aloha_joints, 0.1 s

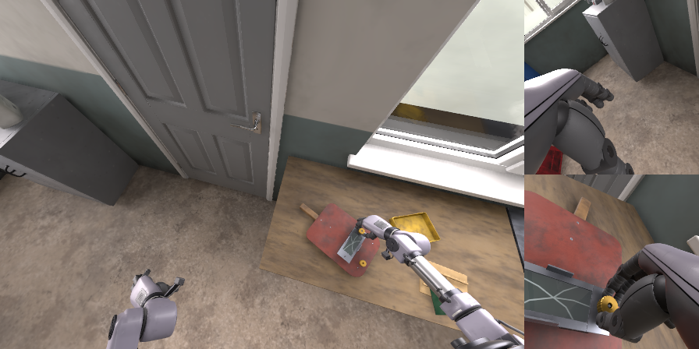R joints -30 42 90 64 -26 -33, 279 -489 56, 0 -1 -100, 96 28 0, 16, tips 16 30 124, 22 62 125, 5 60 125, -12 42 56, -28 40 51. L joints -32 26 130 164 75 -107, 294 325 179, 13 1 -99, -61 -79 -9, 96, tips 15 12 123, 26 -105 124, 5 -106 125, -16 -106 122, -40 -102 103. Torso joints 659. Base. Head -15 63. Camera 221 -16 953, 44 -12 -89, -26 -97 0
[-0.553, 0.452, 2.261, 2.860, 1.315, -1.864, 1.00, 0.015, 0.012, 0.123, 0.026, -0.105, 0.124, 0.005, -0.106, 0.125, -0.016, -0.106, 0.122, -0.040, -0.102, 0.103, -0.523, 0.730, 1.572, 1.111, -0.451, -0.581, 0.17, 0.016, 0.030, 0.124, 0.022, 0.062, 0.125, 0.005, 0.060, 0.125, -0.012, 0.042, 0.056, -0.028, 0.040, 0.051, 0.659, 0.000, 0.000, 0.000, -0.261, 1.099]

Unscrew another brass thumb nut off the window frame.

[-0.553, 0.456, 2.263, 2.862, 1.318, -1.862, 1.00, 0.015, 0.012, 0.123, 0.026, -0.105, 0.124, 0.005, -0.106, 0.125, -0.016, -0.106, 0.122, -0.040, -0.102, 0.103, -0.425, 0.791, 1.462, 1.501, -0.674, -1.165, 0.01, 0.018, 0.062, 0.110, 0.021, 0.044, 0.118, 0.005, 0.045, 0.117, -0.012, 0.043, 0.055, -0.027, 0.040, 0.050, 0.659, 0.000, 0.000, 0.000, -0.260, 1.099]
